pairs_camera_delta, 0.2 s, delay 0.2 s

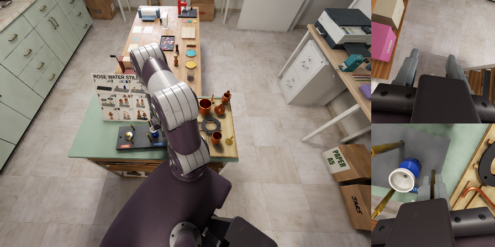R -132 30 884, -5 42 91, 88 -40 24, 9. L -563 451 465, -70 36 62, -1 -87 50, 52. Base. Head -55 60. Camera 874, 0 -50 -86

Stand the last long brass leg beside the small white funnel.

R: position x=+0 y=+1 z=+2 grip=+14 | L: position x=+0 y=+0 z=+0 rotation rx=-0.1 ry=+0.0 rz=+0.0 | base forward=+0 left=+0 turn_left=+0.0
